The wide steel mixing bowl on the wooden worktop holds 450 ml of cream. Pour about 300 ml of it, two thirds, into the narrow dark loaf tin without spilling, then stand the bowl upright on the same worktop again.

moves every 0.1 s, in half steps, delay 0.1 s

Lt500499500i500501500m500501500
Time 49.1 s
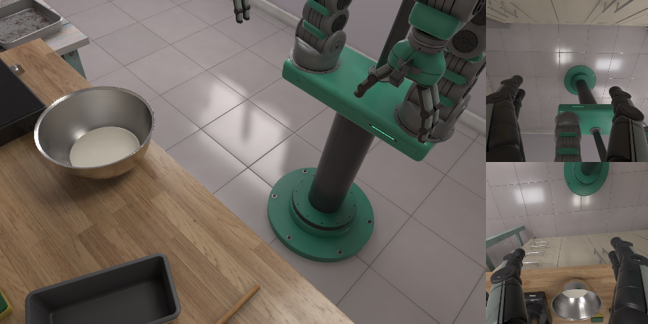C550 R496614481500600500570500428126t500425646i512574647m488574647e545536519 L581614390500600500430500572126t500575645i512426647m488426647e624537435

L493502502500502500500t500494500i500506500m500506500
L484504506498506501500t500488500i500512500m500512500
L464506510496512501500t500488500i500512500m500512500
L440510518493520502500t500490500i500511500m500511500
L420516522491526503500t500493500i500511500m500511500
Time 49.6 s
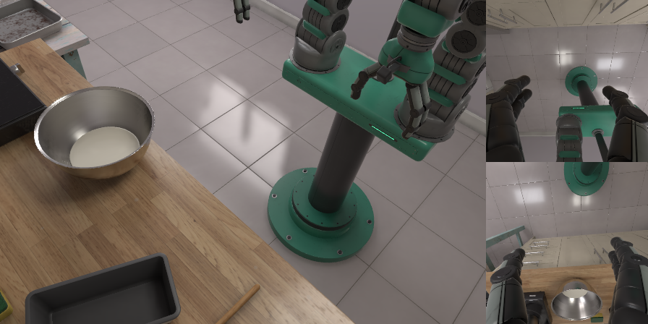C550 R496614481500600500570500428126t500425646i512574647m488574647e545536519 L574615392499600497437502578105t500562646i512439647m488439647e619537437

L407518527487530502500t500495500i500511500m500511500
L400518529487532502500t500495500i500511500m500511500
L397516530486534504500t500494500i500510500m500510500
L400514529486536504500t500493500i500504500m500504500
L402512529488536505500t500492500i500504500m500504500
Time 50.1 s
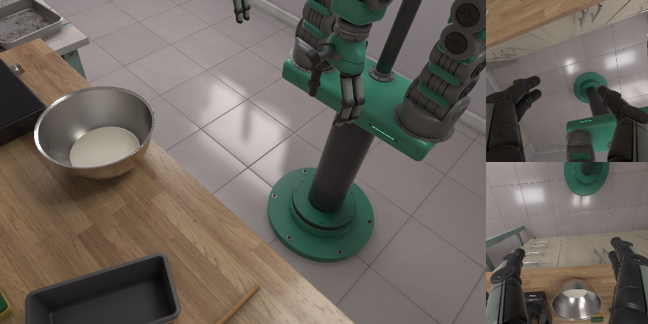C550 R496614481500600500570500428126t500425646i512574647m488574647e545536519 L548620399495599486463511592082t500553646i512454647m488454647e602542444

L402512529488536507500t500497500i500501500m500501500
L402512527486534506500t500497500i500507500m500507500
L407512527486534506500t500500499i500501500m500501500
L410512528486534504500t500496500
L411512526486536504500t500494500i500503500m500503500
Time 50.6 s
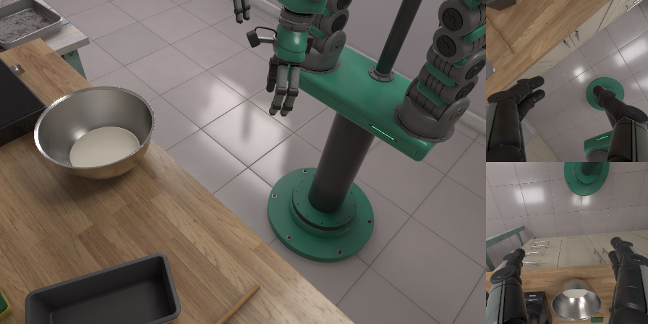C550 R496614481500600500570500428126t500425646i512574647m488574647e545536519 L522623406487597478493522597074t500548646i512457647m488457647e587547450

L412512524488536507500t500487499i500509499m500509499
L415510525488536507500t500499500i500501500m500501500
L420510524486536506500t500502500i500496500m500496500
L424510523486534506500i500494500m500494500
L425512520486534504500
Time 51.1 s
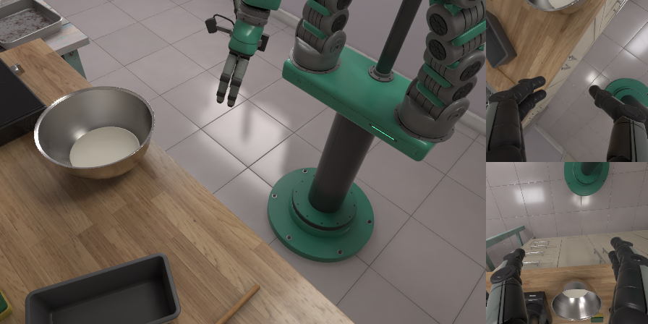C550 R496614481500600500570500428126t500425646i512574647m488574647e545536519 L500625412476593472523533592070t500544646i512457647m488457647e576553454

L430510519486536504500
L434510518488536507500
L439510517488536507500
L439512515486536504500
L444514513486534504500
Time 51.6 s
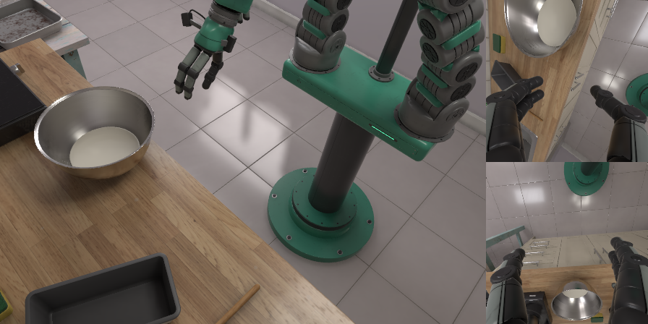C550 R496614481500600500570500428126t500425646i512574647m488574647e545536519 L482628417464589472549544575071t500545646i512456646m488456646e567559455

L451514511486534504500
L455512510486536506500
L460514509486536506500
L464516508486536504500
L467516505488534505500
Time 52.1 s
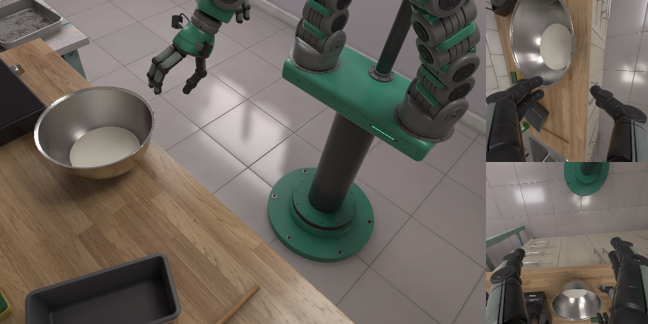C550 R496614481500600500570500428126t500425646i512574647m488574647e545536519 L470632420453584474568554550072t500545646i512456646m488456646e563563454

L474516503488532505500
L481516501489530503500
L487518500493522502500
L490518499495512503500
L494512498
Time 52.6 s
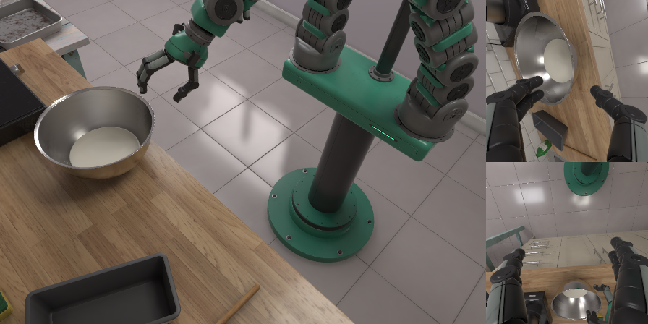C550 R496614481500600500570500428126t500425646i512574647m488574647e545536519 L464637420445581479575559529072t500545646i512456646m488456646e562566451

hold
L500502500
hold
hold
L498504499
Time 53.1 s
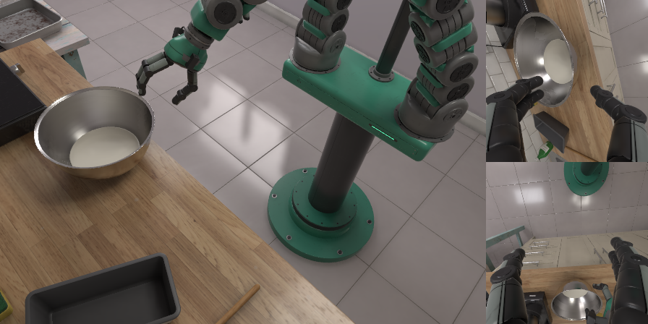C550 R496614481500600500570500428126t500425646i512574647m488574647e545536519 L464637420445581479575559529072t500545646i512456646m488456646e562566451

L496512499i500501500m500501500
L491526495t500494500i500506500m500506500
L485540494t500488500i500512500m500512500
L481554494t500488500i500512500m500512500
L477562493t500488500i500512500m500512500
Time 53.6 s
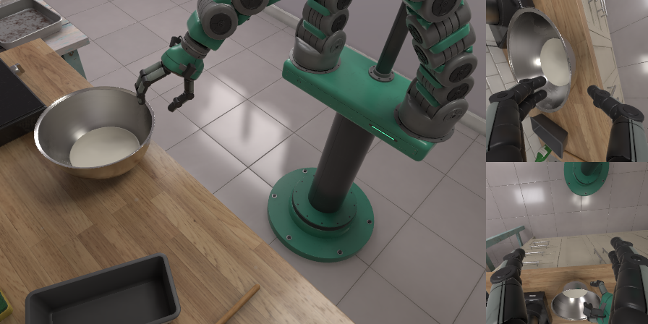C550 R496614481500600500570500428126t500425646i512574647m488574647e545536519 L461646419445581479576559529053t500536646i512465647m488465647e558571450

L478566491t500488500i500512500m500512500
L478568491t500497500i500501500m500501500
L478564491t500492498i500506499m500506499
L479558492t500497500i500502500m500502500
L485544495t500495500i500505500m500505500
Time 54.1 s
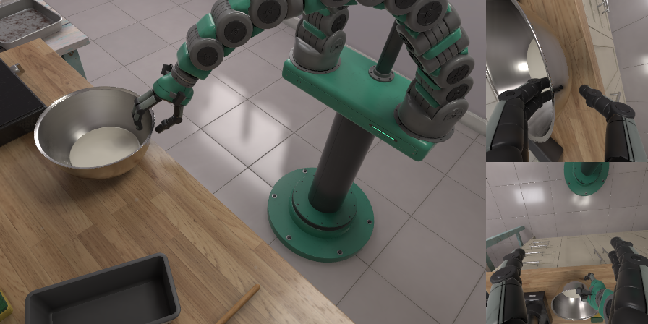C550 R496614481500600500570500428126t500425646i512574647m488574647e545536519 L455663417445581479576559529033t500525645i512475646m488475646e550582447

L492528498i500504500m500504500
L496514499t500494498i500505499m500505499
Lt500486495i500511497m500511497
Lt500498500i500501500m500501500
Lt500495499i500504499m500504499
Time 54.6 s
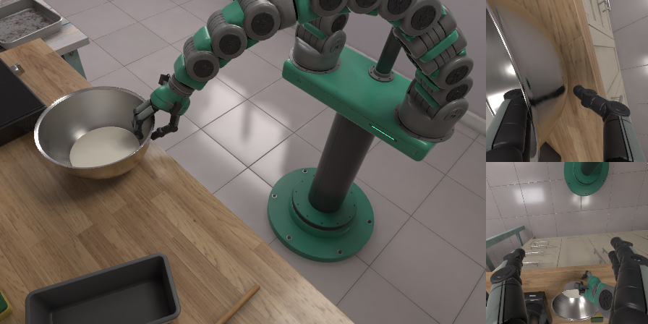C550 R496614481500600500570500428126t500425646i512574647m488574647e545536519 L454667416445581479575559529014t500514643i512483645m488483645e548585446

Lt500504503i500498502m500498502
Lt500499501i500502501m500502501
Lt500499501i500502501m500502501
Lt500497501i500504501m500504501
Lt500497500i500504500m500504500
Lt500496500i500499500m500505500
Lt500495500i500499500m500505500
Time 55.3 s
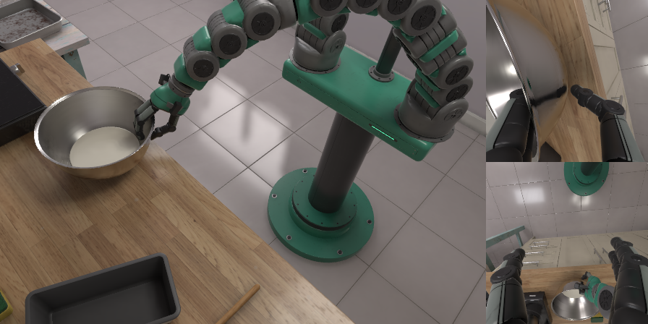C550 R496614481500600500570500428126t500425646i512574647m488574647e545536519 L454667416445581479575559529010t500513645i512485647m488486647e548585446

Li500498500m500505500
Lt500496500m500499500
Lt500496500m500499500
Lt500498499i500503499m500503499
Lt500490495i500510497m500511496
Lt500483490i500516494m500518493
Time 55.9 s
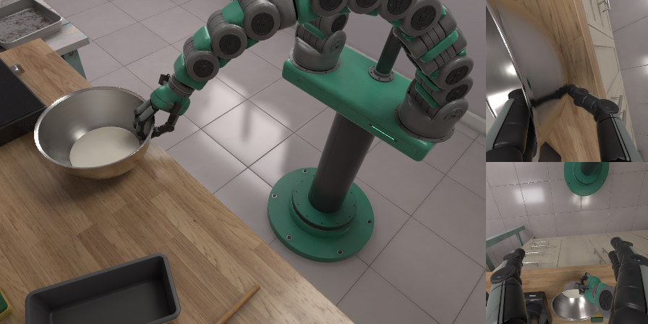C550 R496614481500600500570500428126t500425646i512574647m488574647e545536519 L454667416445581479576559529002t500507645i512486646m488490646e548585446

Lt500480488i500516493m500517492
Lt500480488i500511495m500517492
hold
Lt500481489i500510496
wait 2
L500496500
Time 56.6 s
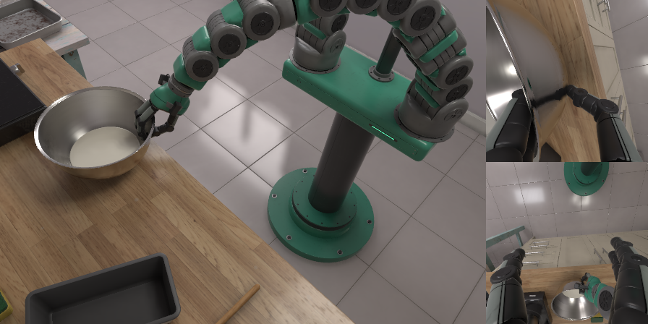C550 R496614481500600500570500428126t500425646i512574647m488574647e545536519 L454667416446581479576558529000t500506644i512490645m488492646e548585446

L500490500
L500478500
L501466498499500504500
L501450496498498506500
L502438494498496506500i500507497m500513494
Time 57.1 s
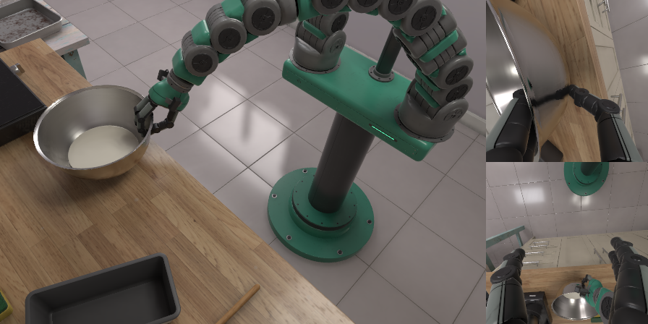C550 R496614480500600500570500428126t500425646i512574647m488574647e545536519 L454661416446582479576558530000t500508645i512492644m488495645e549582446

L503424482498490506500
L507422471498484506500
L506434458496480505500
L508454452496476505500t500477487
L507466450500474506500
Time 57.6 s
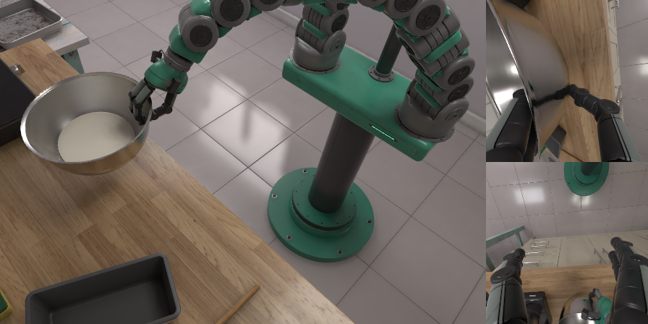C550 R496614480500600500570500428126t500425646i512574647m488574647e545536519 L456645407450582471571558541000t500509645i512492644m488495645e551577445

L505476454505474506500
L503484453507474506500
L500482456508476507500
L501480448512480508500
L499476441514484508500
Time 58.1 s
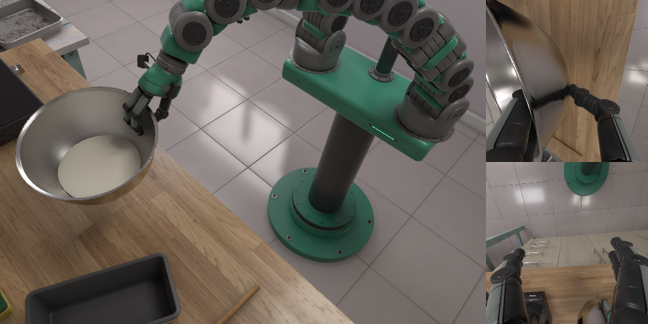C550 R496614481500600500570500428126t500425646i512574647m488574647e545536519 L457640394455584470558553561000t500509645i512491644m488495645e548579436

L496478436516486509500
L493476433517490511500
L492478437514494515500i500508497m500510495
L491486445512494516500
L494488458506496514500t500475485i500510496
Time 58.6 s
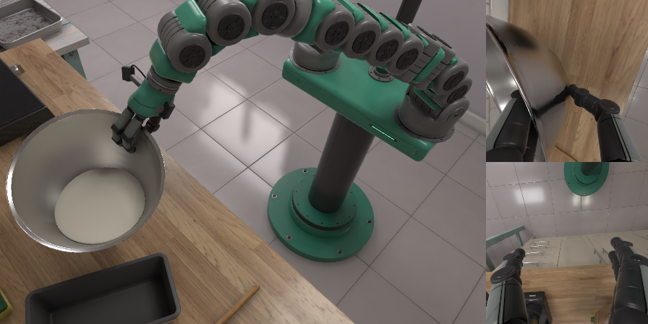C550 R496614480500600500570500428126t500425646i512574647m488574647e545536519 L456636378452585481549544576000t500509645i512488645m488497645e546588418

L493492469503498511500t500476486i500511496m500507496e503512482
L494494477502498509500
L495494488
hold
L499494498t500475485i500513496
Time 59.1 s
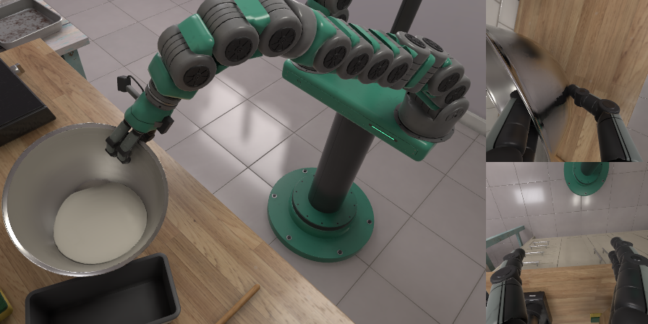C550 R496614480500600500570500428126t500425646i512574647m488574647e545536519 L455635373448584485546542578000t500509645i512488645m488497644e545594413

L499494498495500503500t500476486m500506497
hold
hold
L498492499494502505500
L501492498496502505500
